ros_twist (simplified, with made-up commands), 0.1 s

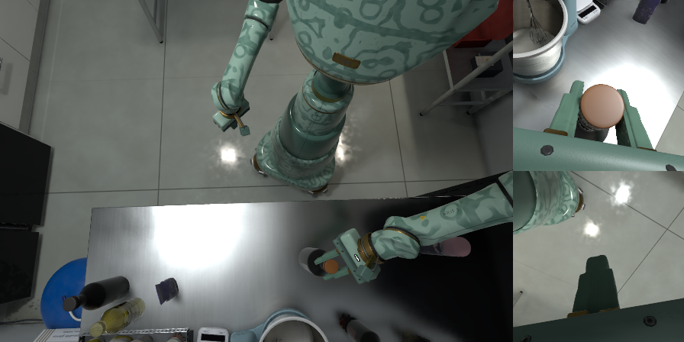R 246 -249 938, 0 -1 -100, 92 -40 0, 0. L 561 152 1081, 58 -46 -67, -61 -79 1, 32. Base. Camera 564 -33 1849, -21 -9 -97, -39 92 0

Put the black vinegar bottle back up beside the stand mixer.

right_twist: {linear: {x: 0.000, y: 0.000, z: 0.000}, angular: {x: 0.00, y: 0.00, z: 0.00}}
right_gripper: {position: 0.002}
left_twist: {linear: {x: 0.000, y: -0.004, z: 0.000}, angular: {x: 0.00, y: 0.00, z: 0.00}}
left_gripper: {position: 0.000}
cmd_vel: {linear: {x: 0.000, y: 0.000}, angular: {z: 0.00}}
